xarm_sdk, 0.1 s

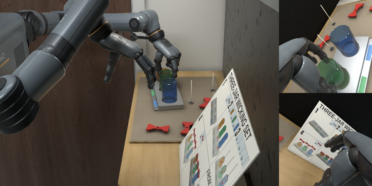R 480 -74 284, 0 0 -100, 100 0 0, 96, tips 17 -13 122, 29 106 123, 6 107 125, -18 107 121. L 543 401 89, -1 0 -100, -87 50 1, 32, tips 16 -12 124, 26 -77 125, 6 -45 63, -13 -42 57. Base. Camera 664 -1103 753, -14 89 -44, 99 13 -4
right.set_servo_cartesian([479.7, -73.9, 283.9, -180.0, 0.0, 90.0])
right.set_gripper_position(850)
right.move_thumb(16.8, -12.7, 121.9)
right.move_index(29.1, 106.0, 123.5)
right.move_middle(5.6, 107.0, 124.6)
right.move_ring(-18.0, 106.8, 121.1)
left.set_servo_cartesian([543.1, 401.4, 88.9, 179.6, -0.1, -120.0])
left.set_gripper_position(287)
left.move_thumb(16.1, -11.8, 123.5)
left.move_index(26.3, -76.8, 124.7)
left.move_middle(5.6, -44.7, 63.1)
left.move_ring(-13.5, -41.9, 57.0)
base.move(0.0, 0.0, 0.0)

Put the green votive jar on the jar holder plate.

right.set_servo_cartesian([479.2, -74.0, 284.1, -180.0, 0.0, 90.0])
left.set_servo_cartesian([542.7, 401.2, 82.5, 179.7, -0.1, -119.9])
left.set_gripper_position(150)
left.move_thumb(17.6, -22.7, 122.6)
left.move_index(25.3, -66.3, 122.8)
left.move_middle(5.6, -44.7, 63.0)
left.move_ring(-13.3, -41.5, 57.3)
base.move(0.1, 0.0, 0.0)
